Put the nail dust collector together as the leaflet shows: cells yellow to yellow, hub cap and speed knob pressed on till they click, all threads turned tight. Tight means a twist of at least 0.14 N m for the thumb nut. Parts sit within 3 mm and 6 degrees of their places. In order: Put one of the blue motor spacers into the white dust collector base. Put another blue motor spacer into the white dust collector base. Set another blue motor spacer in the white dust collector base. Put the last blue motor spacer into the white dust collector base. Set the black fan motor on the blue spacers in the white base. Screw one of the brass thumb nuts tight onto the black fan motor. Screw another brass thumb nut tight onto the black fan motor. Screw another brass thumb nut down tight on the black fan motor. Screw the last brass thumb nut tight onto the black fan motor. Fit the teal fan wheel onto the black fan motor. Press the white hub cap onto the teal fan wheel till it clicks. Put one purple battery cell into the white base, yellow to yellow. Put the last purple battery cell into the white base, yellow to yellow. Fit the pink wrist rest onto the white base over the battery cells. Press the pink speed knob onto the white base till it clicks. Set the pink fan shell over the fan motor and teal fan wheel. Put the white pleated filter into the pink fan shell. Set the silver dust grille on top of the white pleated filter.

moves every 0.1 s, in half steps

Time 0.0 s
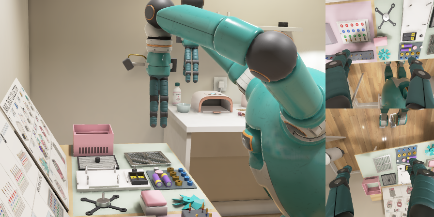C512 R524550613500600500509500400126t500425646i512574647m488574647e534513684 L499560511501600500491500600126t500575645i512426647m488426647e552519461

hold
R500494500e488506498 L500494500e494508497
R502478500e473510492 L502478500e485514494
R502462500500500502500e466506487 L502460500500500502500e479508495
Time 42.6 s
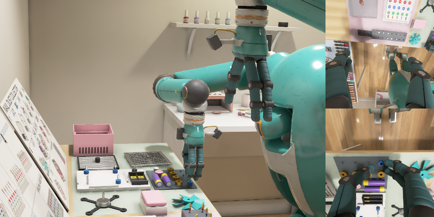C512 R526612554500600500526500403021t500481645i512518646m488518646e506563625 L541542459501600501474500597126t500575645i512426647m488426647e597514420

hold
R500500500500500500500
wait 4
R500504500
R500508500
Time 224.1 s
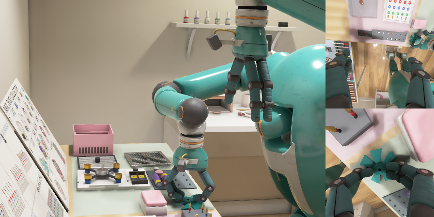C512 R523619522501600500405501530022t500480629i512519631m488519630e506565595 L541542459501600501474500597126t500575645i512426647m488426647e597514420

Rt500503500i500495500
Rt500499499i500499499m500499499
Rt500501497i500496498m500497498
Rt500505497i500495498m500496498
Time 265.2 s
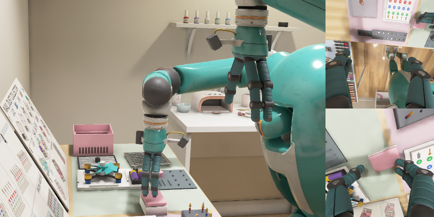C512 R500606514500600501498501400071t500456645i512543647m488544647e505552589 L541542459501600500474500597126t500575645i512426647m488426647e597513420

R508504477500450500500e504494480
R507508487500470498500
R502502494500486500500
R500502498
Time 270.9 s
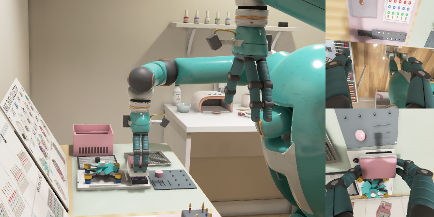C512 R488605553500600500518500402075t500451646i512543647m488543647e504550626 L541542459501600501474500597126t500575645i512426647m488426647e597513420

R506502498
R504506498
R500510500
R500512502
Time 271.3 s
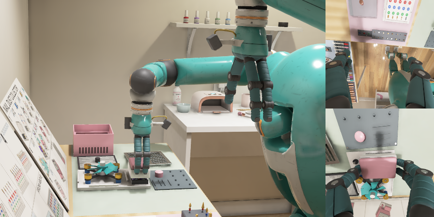C512 R489606552499600502518502402075t500451646i512543647m488543647e504550625 L541542459501600501474500597126t500575645i512426647m488426647e597513420

R500512500
R500512500
R500510500
R500510500
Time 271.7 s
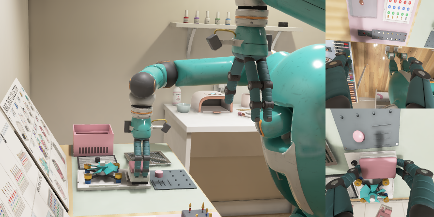C512 R489608552499600502518502402075t500451646i512543647m488543647e504552625 L541542459501600501474500597126t500575645i512426647m488426647e597513420

R500512500
R500512500
R500510500
R500510500
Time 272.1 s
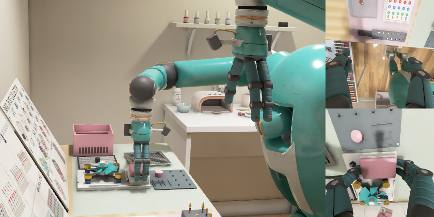C512 R489611552499600502518502402075t500451646i512543647m488543647e504553625 L541542459501600501474500597126t500575645i512426647m488426647e597513420

R500500500
hold
hold
hold
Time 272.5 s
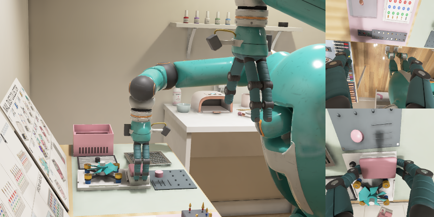C512 R489611552499600502518502402075t500451646i512543647m488543646e504553625 L541542459501600501474500597126t500575645i512426647m488426647e597513420

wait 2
Ri500491499
Rt500506500i500496500m500496500
Rt500499500i500501500m500501500
Rt500498500i500502500m500502500
Rt500497500i500503500m500503500
Rt500497500i500504500m500504500
Rt500495500i500508500m500508500
Rt500497500
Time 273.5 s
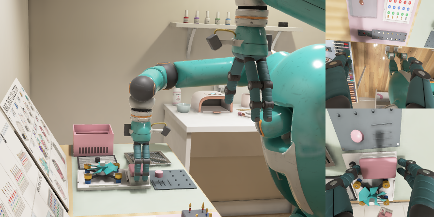C512 R489611552499600502518502402085t500446646i512549647m488549647e504553625 L541542459501600501474500597126t500575645i512426647m488426647e597513420

Rt500499500
Rt500501500
hold
R500496500
R500490500
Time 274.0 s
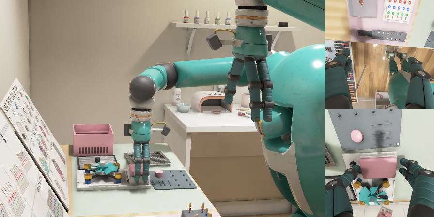C512 R489610552499600502518502402090t500446646i512553647m488553647e504553625 L541542459501600501474500597126t500575645i512426647m488426647e597513420

R500480500
R500472500498500500500
R500472500
R500480500
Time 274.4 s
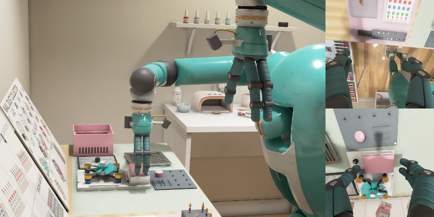C512 R489605552499600501518501402090t500446646i512553647m488553647e504550626 L541542459501600501474500597126t500575645i512426647m488426647e597513420

R500488500
hold
hold
R500500502t500501500i500499500m500499500
R506494506t500510500i500491500m500491500
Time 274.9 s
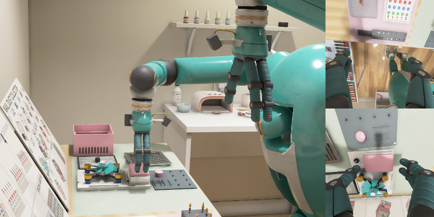C512 R489604552499600501518501402090t500446646i512553647m488553647e504550626 L541542459501600501474500597126t500575645i512426647m488426647e597513420

R513488513498500498500t500512500i500488500m500488500
R524488526t500510500i500488500m500488500
R535496537t500506500i500488500m500488500
R546510547i500488500m500488500
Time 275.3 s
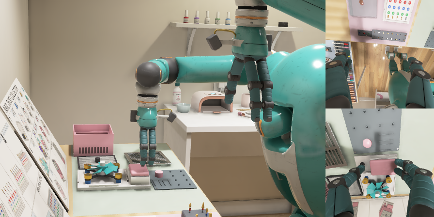C512 R493602557500600500518500402067t500457646i512541647m488541647e505549632 L541542459501600501474500597126t500575645i512426647m488426647e597513420

R548522551t500504500i500488500m500488500
R541534543t500510500i500489500m500489500
R530538530t500512500i500495500m500495500
R517532517t500512500i500495500m500495500
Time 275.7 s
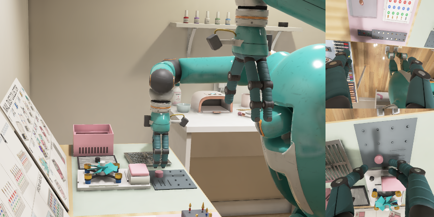C512 R503608567500600500518500402044t500467646i512527647m488527647e509551642 L541542459501600501474500597126t500575645i512426647m488426647e597513420

R507520508t500503499i500496499m500496499
Rt500509497i500490498m500490498
R500502502t500503500i500498500m500499500
Rt500508498i500496499m500496499
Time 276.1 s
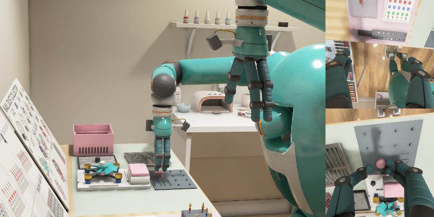C512 R504611568500600500518500402028t500476644i512520646m488521645e510553643 L541542459501600501474500597126t500575645i512426647m488426647e597513420

Rt500499501i500504501m500504501
Rt500498501
hold
hold
R500504498
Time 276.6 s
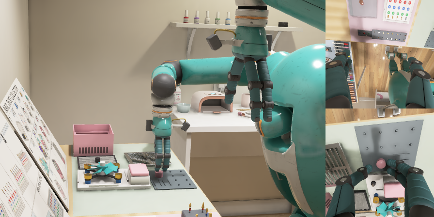C512 R504611568500600500518500402032t500475645i512524647m488524646e510553643 L541542459501600501474500597126t500575645i512426647m488426647e597513420

R498506496
R498508498
R500510500
R500514500
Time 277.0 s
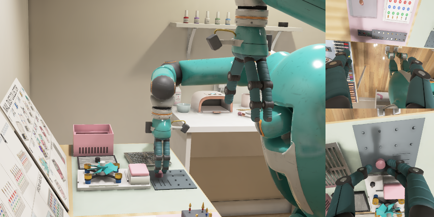C512 R503612568500600500518500402033t500475645i512524647m488524646e510554643 L541542459501600501474500597126t500575645i512426647m488426647e597513420

R500516500
R500514500
R500512500
hold
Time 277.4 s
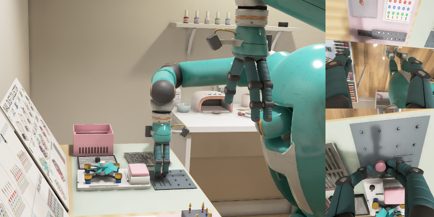C512 R503615568500600500518500402033t500475645i512524647m488524646e510555643 L541542459501600501474500597126t500575645i512426647m488426647e597513420

hold
hold
Rt500508500i500492500m500492500
Rt500512500i500488500m500488500
Rt500509500i500492500m500492500
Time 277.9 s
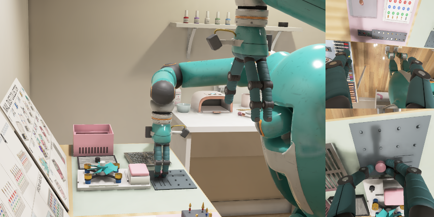C512 R503616568500600500518500402021t500481646i512519647m488519647e510555643 L541542459501600501474500597126t500575645i512426647m488426647e597513420

Rt500507498i500494499m500495499
Rt500515493i500489495m500489495
Rt500522488i500483492m500483492
R500496500t500520490i500484493m500484493
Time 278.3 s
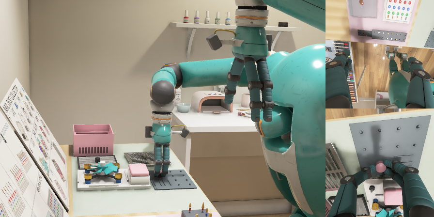C512 R503616568500600500518500402015t500484645i512516646m488516646e510555643 L541542459501600501474500597126t500575645i512426647m488426647e597513420

R500490500t500521490i500482493m500482493
R498478500500504500500t500522489i500481492m500480492
R496466500500512500500t500523489
R488454503500526500500
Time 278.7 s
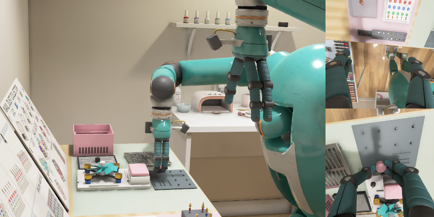C512 R503611568500600500514500401014t500485644i512516646m488516646e510553643 L541542459501600501474500597126t500575645i512426647m488426647e597513420

R480448503500544500500e496468502
R474450504500562500500
R468460506500576500500
R465476509498584500500
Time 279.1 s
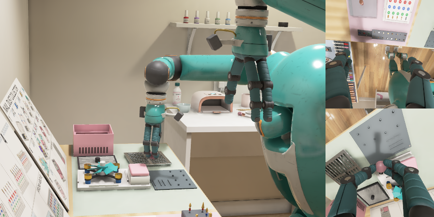C512 R498601569500600500471500404014t500485644i512516646m488516646e509548643 L541542459501600501474500597126t500575645i512426647m488426647e597513420

R465492509498586500500
R465508509500584500500
R466520507500580502500
R470530504500570502500e500510498
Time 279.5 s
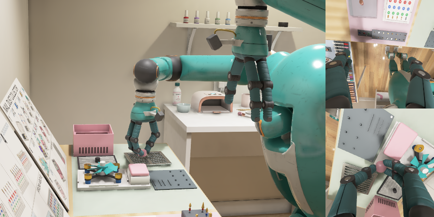C512 R490602570500600499421500439014t500485644i512516646m488516646e509549643 L541542459501600501474500597126t500575645i512426647m488426647e597513420

R478536504500554500500
R486532503500534500500
R494524502500516502500
R498512500500506502500
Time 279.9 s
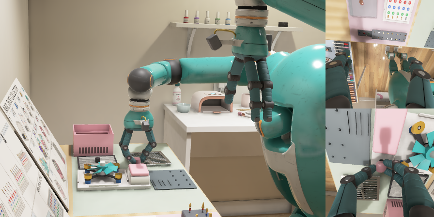C512 R486608571500600500407500464014t500485644i512516646m488516646e510551643 L541542459501600501474500597126t500575645i512426647m488426647e597513420

hold
R500502500
hold
hold
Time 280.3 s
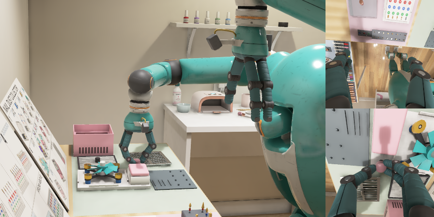C512 R486609571499600500407499465014t500485644i512516646m488516646e510552643 L541542459501600501474500597126t500575645i512426647m488426647e597513420

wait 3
R498500500
R496500500
R496502498
R498506498
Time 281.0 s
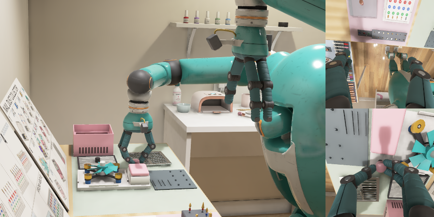C512 R486609571500600500407499465014t500485644i512516646m488516646e510552642 L541542459501600501474500597126t500575645i512426647m488426647e597513420

R500510500
R500512502
R500512500
R500510500
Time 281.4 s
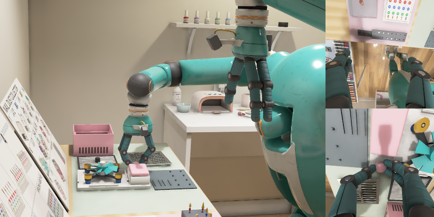C512 R486612571500600500407500465014t500485644i512516646m488516646e510553642 L541542459501600501474500597126t500575645i512426647m488426647e597513420

R500510500
R500510500
R500514500
R500518500
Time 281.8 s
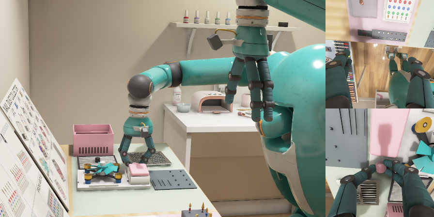C512 R486613571499600500407499465014t500485644i512515646m488516646e510554642 L541542459500600501474500597126t500575645i512426647m488426647e597513420

R500522500
R500524500
R498526500
R498502500500500500500
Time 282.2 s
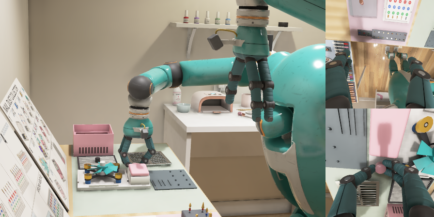C512 R486613571499600499406498465014t500484644i512514645m488516645e510554642 L542542459500600501474500597126t500575645i512426647m488426647e597513420

R498500500500500498500
hold
hold
hold
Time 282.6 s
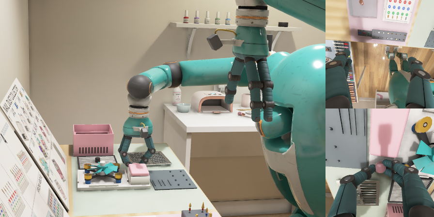C512 R486613571499600499406499465014t500484645i512514645m488516646e510554642 L541542459500600501474500597126t500575645i512426647m488426647e597513420

hold
R498500500
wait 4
R500500500
hold
hold
hold
Rt500515494i500489496m500488496
Rt500503499i500498499m500498499
Rt500499500i500501500m500501500
Rt500498500i500502500m500502500
Rt500497500i500503500m500503500
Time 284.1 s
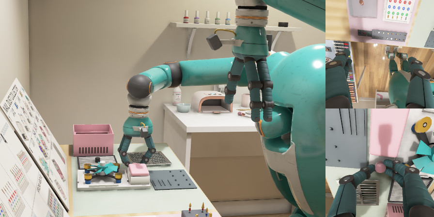C512 R486613571499600499406499465019t500481645i512517646m488518646e510554643 L541542459501600501474500597126t500575645i512426647m488426647e597513420

Rt500496500i500505500m500504500
Rt500495500i500506500m500505500
Rt500497500i500504500m500503500
hold
hold
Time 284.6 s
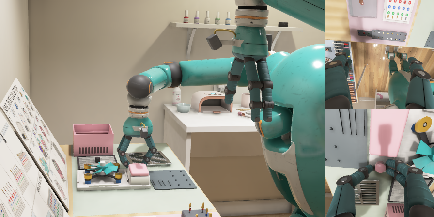C512 R486613571499600499406499465029t500477645i512522646m488522646e510554643 L541542459501600501474500597126t500575645i512426647m488426647e597513420

R500498500
R500492500
R500480500t500499500
R500464500502500498500
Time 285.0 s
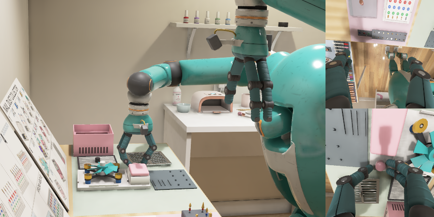C512 R486611571500600499406499465029t500476645i512523646m488522646e510553643 L541542459501600501474500597126t500575645i512426647m488426647e597513420

R500458500
R500466500
R500478500
R500490500
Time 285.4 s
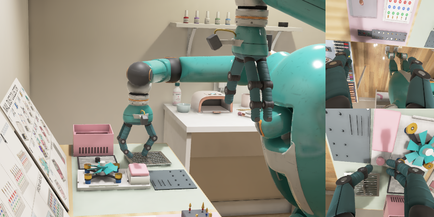C512 R486603571500600500406500465030t500476645i512523646m488522646e509550642 L541542459501600501474500597126t500575645i512426647m488426647e597513420

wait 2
Rt500498501i500503501m500503501
Rt500481503i500519503m500519503
Rt500453499i500546501m500543501
Rt500439489i500559492m500564489
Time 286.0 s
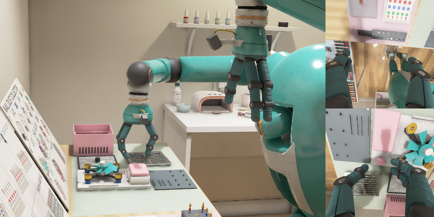C512 R486603571500600500406500465068t500456648i512541650m488541650e509549642 L541542459501600501474500597126t500575645i512426647m488426647e597513420

Rt500444480i500558481m500559481
Rt500464480i500539481m500539481
Ri500521486m500519487
hold
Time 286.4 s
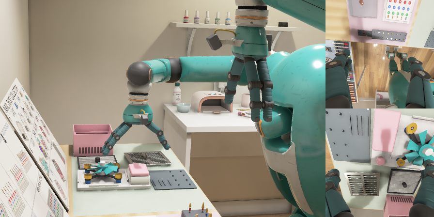C512 R486603571500600500406500465126t500403631i512599632m488599632e509549642 L541542459501600501474500597126t500575645i512426647m488426647e597513420

Ri500503497
Rt500498498
R496498504500498500500t500506505i500493504m500493504
R491496513500492500500t500512510i500487508m500487508
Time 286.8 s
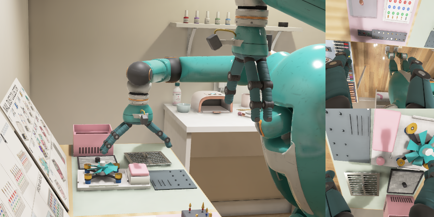C512 R486603571500600500407500464126t500399627i512600630m488600630e509549642 L541542459501600501474500597126t500575645i512426647m488426647e597513420

R478494528500480500500t500512510i500487508m500487508
R464490551500462500500t500513510i500488508m500488508
R447484572500448500500t500506504i500494504m500494504
R435480591500434500500t500507504i500495503m500495503
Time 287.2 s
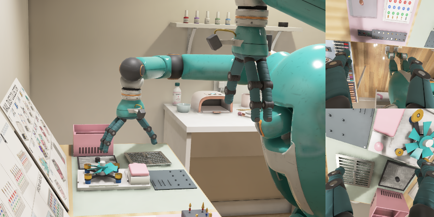C512 R480601579500600500416500446126t500413638i512587639m488587639e512547648 L541542459501600501474500597126t500575645i512426647m488426647e597513420

R425478602502424498500i500495503m500495503
R422480608502420500500t500505503i500497502m500497502
R422484608500420500500t500499499i500500501m500500501
R422488608500420500500t500501501i500498501m500498501e509484513
